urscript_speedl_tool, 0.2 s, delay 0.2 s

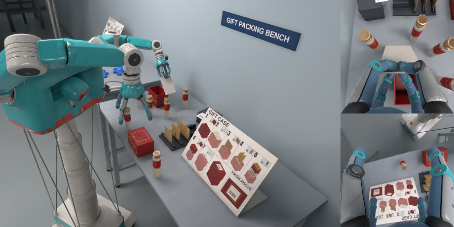R -118 500 752, 0 100 0, 48 0 88, 126, tips 0 -73 123, 72 0 123, 0 72 123, -72 0 123. L -2 702 1479, 32 79 -52, -33 -42 -85, 4, tips 0 8 121, 8 0 120, 0 -10 121, -9 0 121. Base. Camera 916, 2 56 83, 100 -4 0

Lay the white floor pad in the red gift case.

speedl(in_tool([0.000, 0.000, 0.000, 0.00, 0.00, 0.00]), a=5) # right
rq_move(0) # right
set_thumb([0.000, 0.000, 0.000]) # right
set_index([0.000, 0.000, 0.000]) # right
set_middle([0.000, 0.000, 0.000]) # right
set_ring([0.000, 0.000, 0.000]) # right
speedl(in_tool([-0.119, -0.041, -0.094, 0.05, -0.05, -0.01]), a=5) # left
rq_move(255) # left
set_thumb([0.000, 0.000, 0.000]) # left
set_index([0.000, 0.000, 0.000]) # left
set_middle([0.005, 0.000, 0.005]) # left
set_ring([0.000, 0.000, 0.000]) # left
set_base([0.000, 0.000, 0.00])
